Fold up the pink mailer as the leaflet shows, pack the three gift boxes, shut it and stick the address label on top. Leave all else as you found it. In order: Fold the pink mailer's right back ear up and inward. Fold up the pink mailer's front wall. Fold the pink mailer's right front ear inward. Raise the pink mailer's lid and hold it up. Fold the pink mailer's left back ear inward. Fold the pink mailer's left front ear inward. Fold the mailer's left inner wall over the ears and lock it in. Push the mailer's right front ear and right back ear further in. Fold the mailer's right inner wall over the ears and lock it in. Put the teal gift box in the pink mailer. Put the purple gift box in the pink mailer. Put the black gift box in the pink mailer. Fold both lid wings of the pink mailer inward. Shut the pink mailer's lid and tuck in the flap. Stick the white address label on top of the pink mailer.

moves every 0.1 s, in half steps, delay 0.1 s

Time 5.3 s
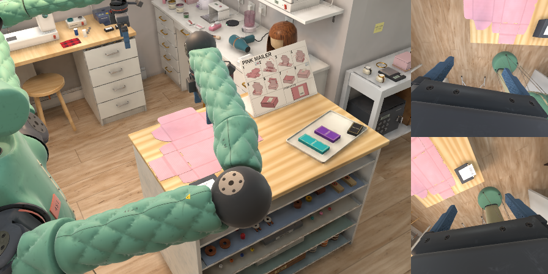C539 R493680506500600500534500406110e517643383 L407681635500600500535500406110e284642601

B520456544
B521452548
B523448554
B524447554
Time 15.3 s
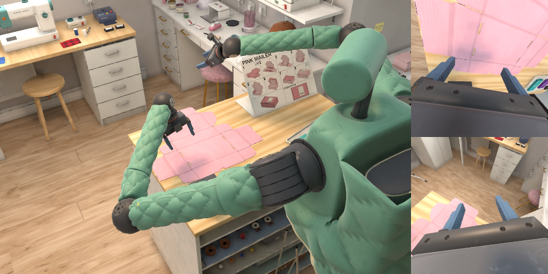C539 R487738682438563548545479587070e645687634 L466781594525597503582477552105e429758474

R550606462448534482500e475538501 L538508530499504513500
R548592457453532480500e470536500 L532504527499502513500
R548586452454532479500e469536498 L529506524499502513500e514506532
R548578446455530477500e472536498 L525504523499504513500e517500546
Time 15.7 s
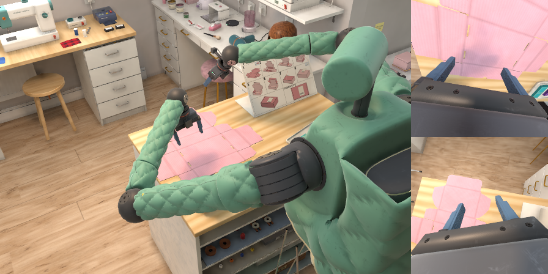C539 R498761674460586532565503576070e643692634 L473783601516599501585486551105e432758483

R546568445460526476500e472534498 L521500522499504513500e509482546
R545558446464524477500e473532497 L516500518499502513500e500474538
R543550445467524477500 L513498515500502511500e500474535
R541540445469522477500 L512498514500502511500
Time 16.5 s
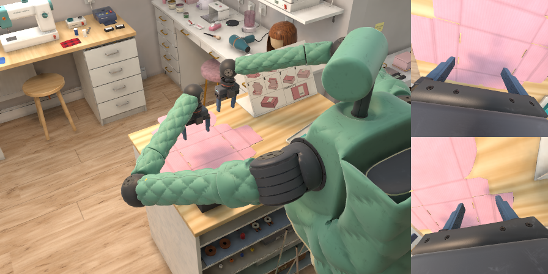C539 R513783654492600496588509548070e640700634 L478784608500600500588500548105e433752492

hold
hold
L501496499
R503496500 L503494497
hold
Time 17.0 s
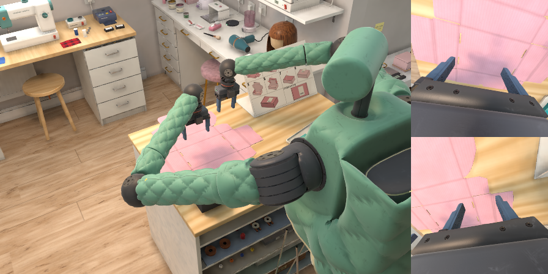C539 R513783654493600496587508548070e640700634 L478784608500600500588500548105e433752492

hold
hold
R503528497 L504534498
R501560499e472542495 L503572497
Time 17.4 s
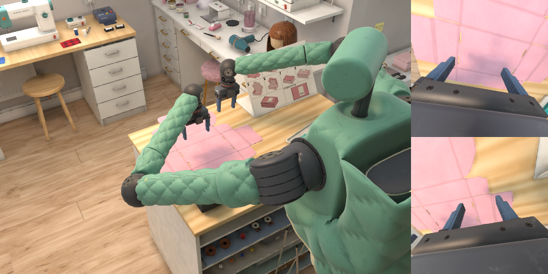C539 R513785654492600496587508548070e640701634 L478787608500600500588500548105e433753492

R501576499e470546494 L501582499
R501566501 L500572500
R504540498 L501558499
R503510497 L503552497
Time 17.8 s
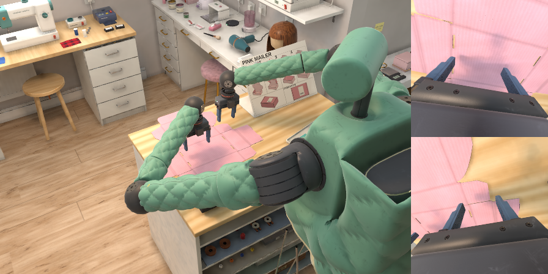C539 R513800654493600496587508548070e638708633 L478804608500600499588500548105e436760489

L503536497
L503524497
L501518499
L503518500
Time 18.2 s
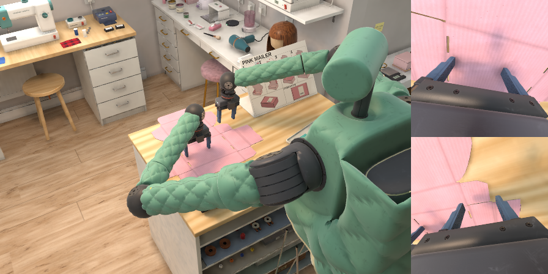C539 R513799654492600496587508548070e638708633 L478811608500600500588500548105e437762488

L503510500
hold
hold
hold
R499528501 L503512500
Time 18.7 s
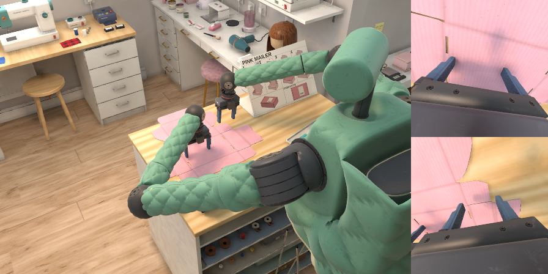C539 R513799654492600496587508548070e637708633 L478811608500600500588500548105e437762488

R496556502 L503516500
R494560497e469542490
R493538499500498500500e469524493
R491520495e470520494
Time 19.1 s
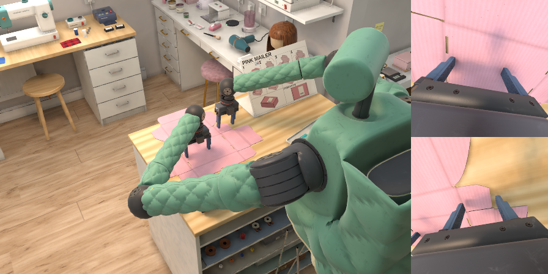C539 R512810654493600496587508548070e633714631 L478811608500600500588500548105e438762488

R491504495
R490504493
R488502492
R488490492
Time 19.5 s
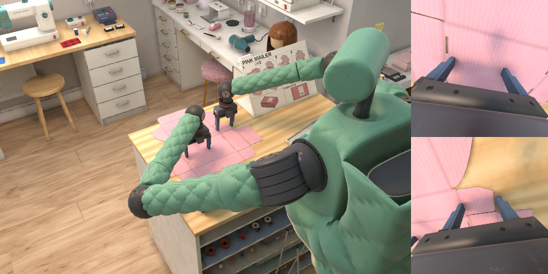C539 R511811653494600497587507548071e631715631 L478811608500600500588500548105e438763489

R488476492
R485460489
R480450484
R475450480e476484499
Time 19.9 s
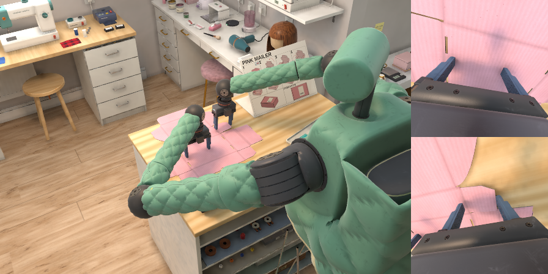C539 R509806653494600497587507548072e631712632 L478811608500600500587500549105e437762488

R468454476 Le506502508
R462462473
R462470473497500506500
R490478488492500514500
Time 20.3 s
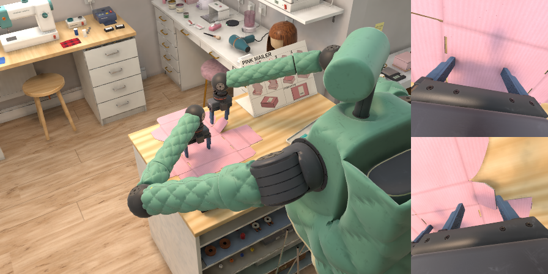C539 R503796649494600497587507549071e626707632 L478811608500600500587500549105e437762489

R520486505488500524500
R536498517491502530500
R535506516495504531500
R530514515497504530500
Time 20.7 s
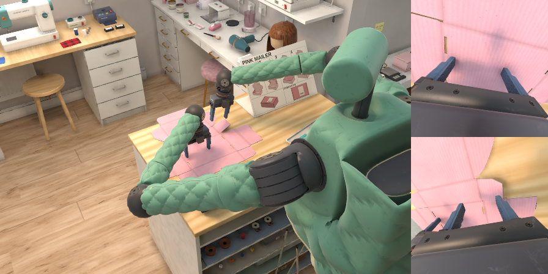C539 R506795651477597492585524547070e642712633 L478811608500600500587500549105e437762489

R524514512498504528500
R519518509500504527500e551538493
R514522505498504526500
R512522505497506524500
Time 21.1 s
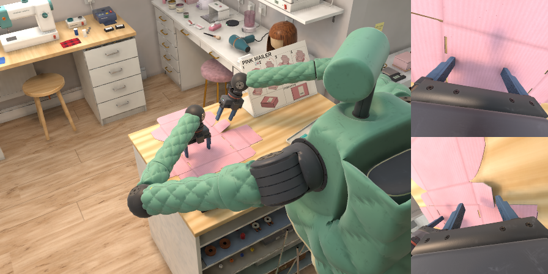C539 R511799653457590492579542544070e656720631 L478811608500600500587500549105e437762489

R507522501497506524500
R485512489498504520500
R461496477496500513500
R461484477491494497500
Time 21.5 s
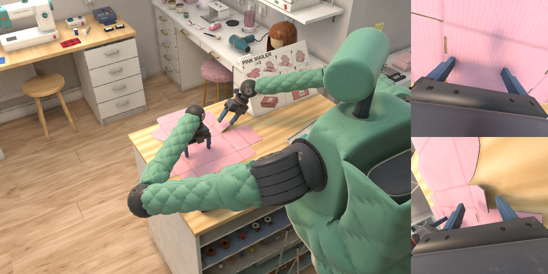C539 R509803652443582491573555541070e659727629 L478811608500600500587500549105e437762488

R474480484484486482494e434494504
R483482489482484475500e421484506
R487490491484484474488e415488503
R491494492485486472500e415490500
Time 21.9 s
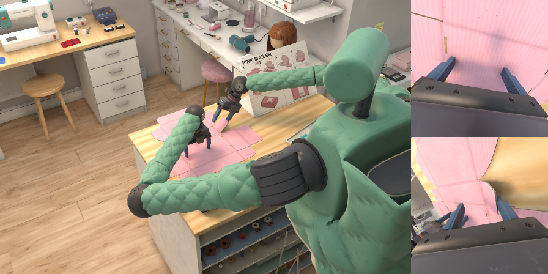C539 R504800650456587477576550542059e646724630 L478811608500600500587500549105e437762489

R494496495486486471488
R496498496485486469500
R498502496483488471469
R500502497483490471500
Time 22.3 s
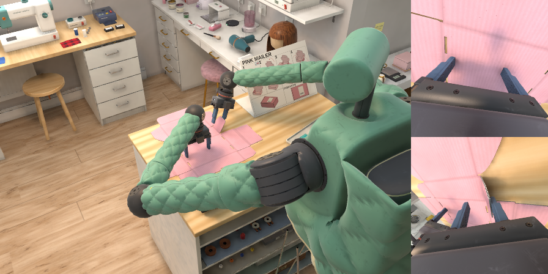C539 R502800649478590463581538545036e630721630 L478811608500600500587500549105e437762489

R501502499485490469500
R503504497483490468500
R508506497485492469500
R511508497486494468500
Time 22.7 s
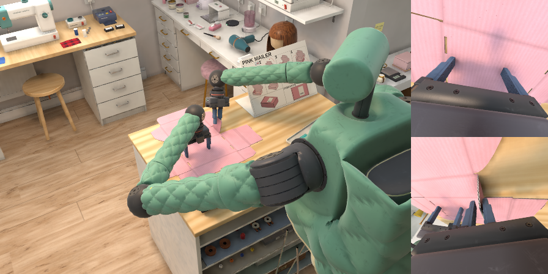C539 R503801648502587450585525547015e613721626 L478811608500600500587500549105e437762489

R513506498486494471500
R508504497492496482500
R506500497498498493500e458504483
hold
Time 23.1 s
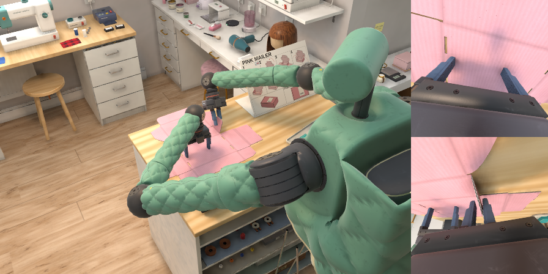C539 R504802648517581444587514548015e604722623 L478811608500600500587500549105e437762489

R503498500500500500485
hold
R503498500
hold
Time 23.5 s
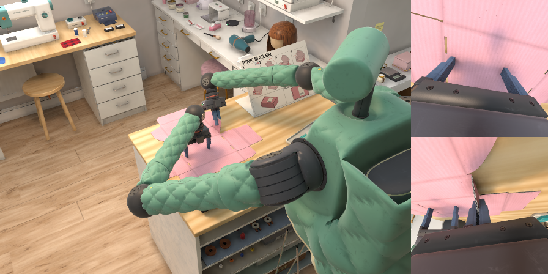C539 R504802648517581444587514548002e603722623 L478811608500600500587500549105e437761489

R506498500501500499500
hold
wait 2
R507496496516500504500
R510494490531502507500
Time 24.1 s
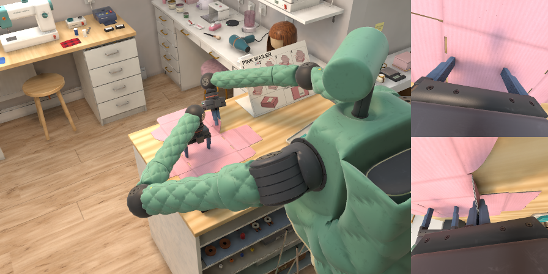C539 R504802648517582445587514548002e606720624 L478811608500600500587500549105e437761489

R511492488537502507500
R508492488536502506500e530468515
R508494488534502507500e526468513
R508494486537502507500
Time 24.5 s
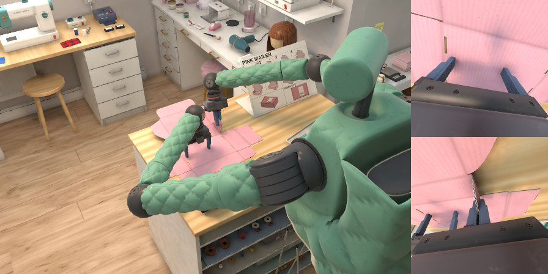C539 R504801645510595469587507549002e618712629 L478811608500600500588500548105e437762489

R509494487537502510500
R509496487536502512500
R511496485534502513500
R511498485533502514500
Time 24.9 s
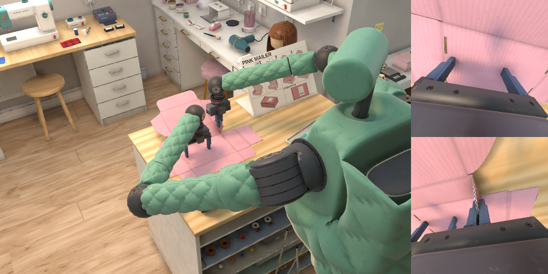C539 R505800643501600496587501549002e626705632 L478811608500600500588500548105e437762489

R514500485532500516500e523486505
R514500485532500516500e516488504
R512502484530500515500
R511504485530500515500
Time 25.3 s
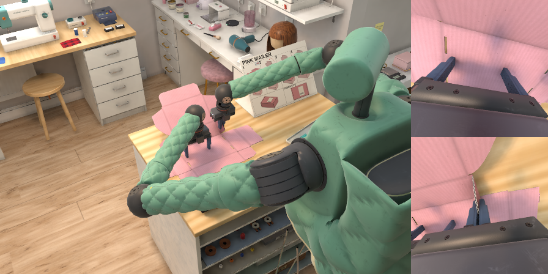C539 R507800640488597522588500548002e633701633 L478811608500600500588500547105e437762489

R511504485532500516500
R511506485532500516500
R512508487529500513500e504522498
R511510485530500515500e504524498
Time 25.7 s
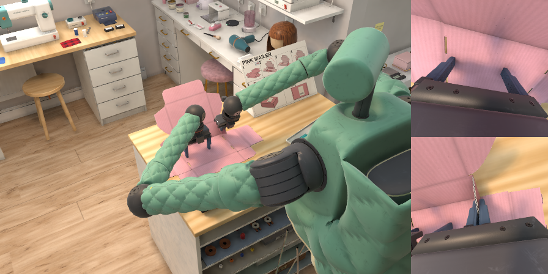C539 R508801638475585545588500548002e637704633 L478811608500600500588500547105e437762489

R511512485529500516500e503532497
R511512485527500515500e497542494
R509514487529502513500e497544494
R509514487527502515500e493542493
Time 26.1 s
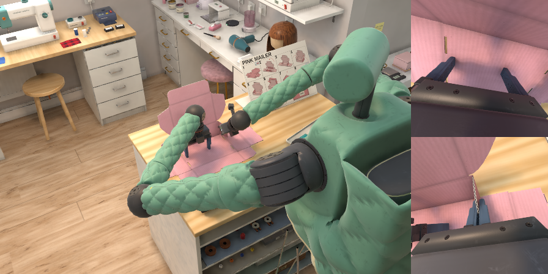C539 R510803635464568564587500549002e638711632 L478811608500600500588500547105e437762489

R508510491516500509500
R505506494501500499500
R503502500485502489500
R502498504474502484500
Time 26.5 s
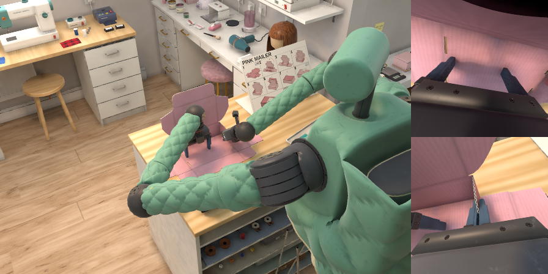C539 R510804634461559570587500549002e638713632 L478811608500600500588500547105e437762489

R500496506470500483500e493466504
R500494508471502484500
R499494510474502484500
R498492511474502484500
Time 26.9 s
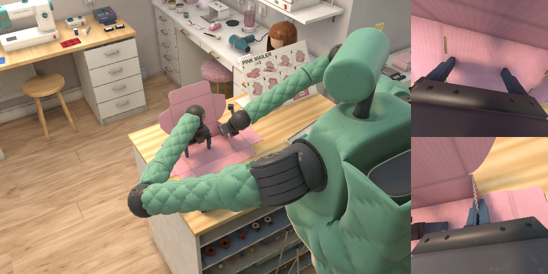C539 R509803636469578554587500549002e637705633 L478811608500600500588500547105e437762489

R498492511474502484500e476478499
R498492511475502485533e479482499
R499494507486502492500e487494499
hold
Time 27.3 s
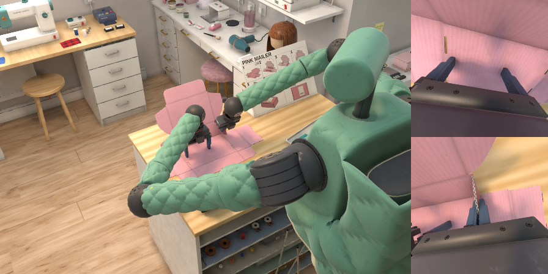C539 R508801638479591536587500549012e635701633 L478811608500600500588500548105e437762489

hold
R501496499501500501500
R494492495490498505500
R488486489478498509500
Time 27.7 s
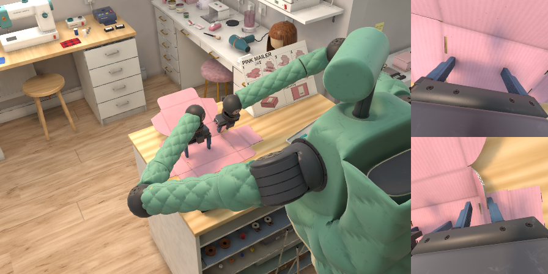C539 R508801638479591535587501549035e636701633 L478811608500600500588500548105e437762489

R485484489472498512500
R484484488471498514500
R484486488472498515500
R483486489474496516500e515528498
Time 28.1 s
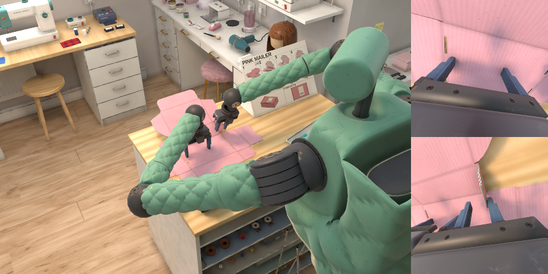C539 R505798635470594516586519548035e641704633 L478811608500600500588500548105e437762489

R481488491475496521500e518528498
R481492491478498523500
R484494493480498522500
R488488495481496523500
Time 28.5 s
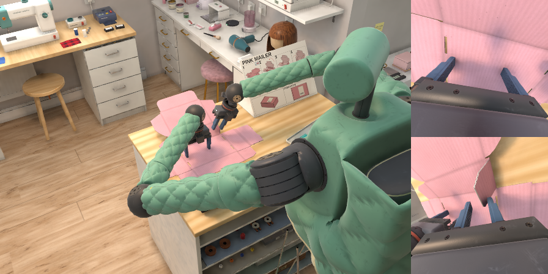C539 R501796634456590499580540544035e646710633 L478811608500600500588500548105e437762489

R519468491489498512500
R556450487497504500535
R570456472499514499500e562474501
R571480459496526502500e564490496
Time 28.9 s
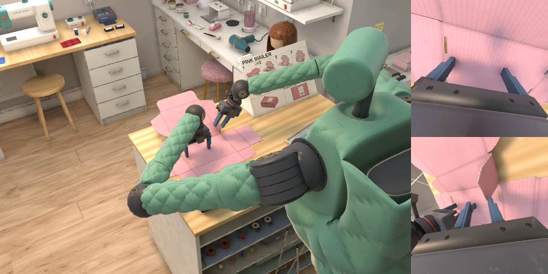C539 R507789632450586493578548540036e659708633 L478811608500600500588500548105e437762489

R568494454493532504500e562506492
R563504453492532503500e561514491
R555506450492532503500e548522490
R548508443493532504500e541528489
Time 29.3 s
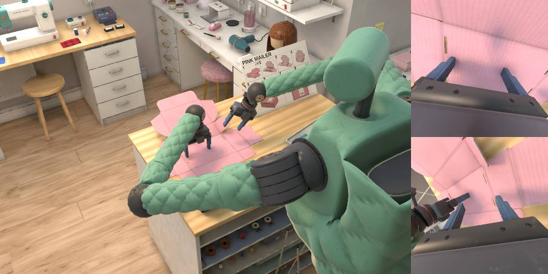C539 R522788622447585501584551518070e673710631 L478811608500600500588500548105e437762489

R533512435493532504500
R519514427492532503500
R501518419493532502500
R490522411493532502500e462560494
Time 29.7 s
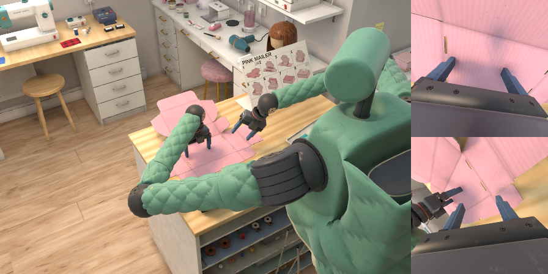C539 R528791607446584510584554494070e676720629 L478811608500600500588500548105e437762489

R484522409493530502500e449562493
R483522413494530500500e447566492
R488514445497518500500e464544494
Re486516498
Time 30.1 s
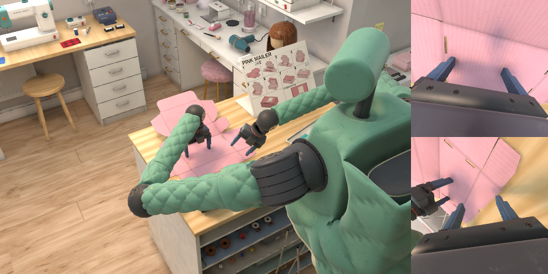C539 R525796589449584517580554474070e667732627 L478811608500600500588500548105e437762489

hold
hold
hold
hold
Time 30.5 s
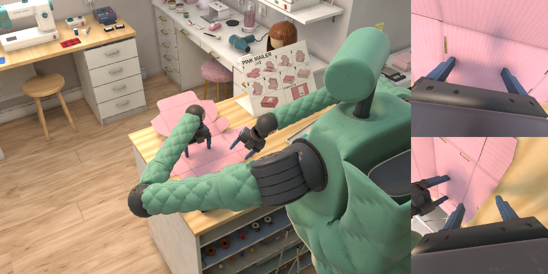C539 R525797588449584518580554473070e667732627 L478811608500600500588500548105e437762489

hold
R500498497
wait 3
R500512497503502511500 L490480510
R498524496508502524500 L478450529500500500500
R503528494509500528500 L467444559
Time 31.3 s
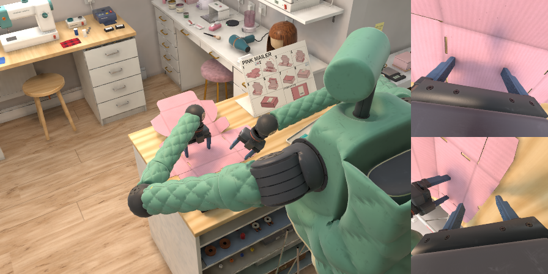C539 R524799588444581519576559473070e671738624 L477808610500600500588500548105e437760492

R504522493509500525500e533544476 L460464578
R504514493e516528485 L458480584
R503504494502500504500e507510496 L457490578
R500500497e497500500 L471510549
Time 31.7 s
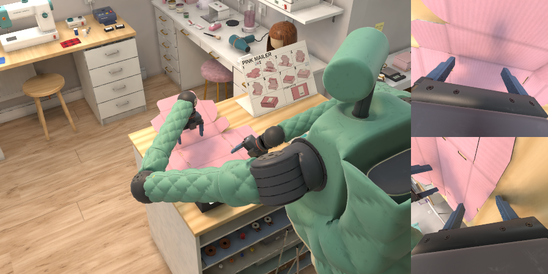C539 R524803588434571523567570476070e676744621 L468802627500600499588500548105e441754505

R497500497 L488526519
R482498502 L499520501
R466496510
R458498513
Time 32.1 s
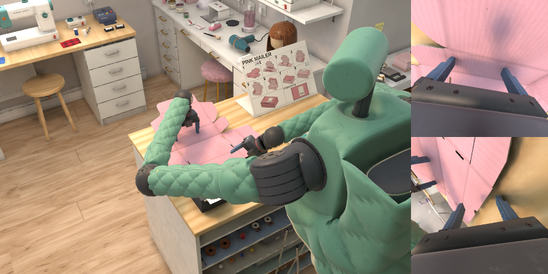C539 R522803588433571523567570477070e672744621 L465806632500600500588500548105e443755507

R461498513e459498508 L501496493
R476498508e472496507 L515484473
Re487498502 L528474447
L539480429
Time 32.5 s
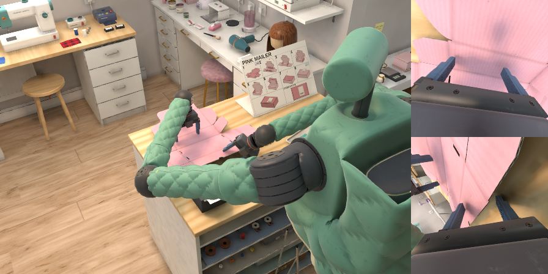C539 R515803591434571523567570476070e667744622 L467804628500600500588500548105e440755502

L544494421
L544508421e487518455
L537518431
L524530457
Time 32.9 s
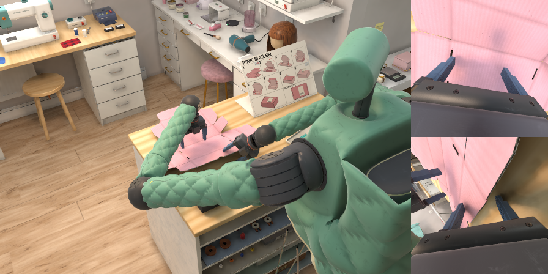C539 R515803590434571523567570477070e668744622 L476804611500600500588500548105e436759490

L512540484
L503536497
R501494501500500500494 L501530499
R503476517498500496500 L500522497
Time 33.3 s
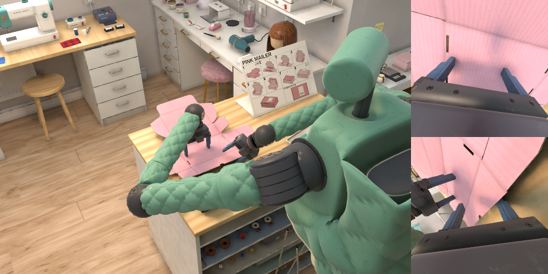C539 R515803591434571523567570476071e667744622 L478810608500600500588500548105e437762488

R505458532497500489477e489444523 L500516497
R496456543495500485500e478432529 L500516497
R485462549495500482492e466434528
R479476554497500483500e464448521
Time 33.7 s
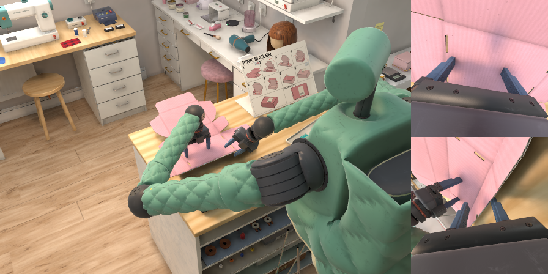C539 R515797598440577521573564474041e664732627 L478811608500600500587500549105e437762488

R474488558497500489500e465464514
R475502556498500493500e471480508
R479510546e477494504
R487508529
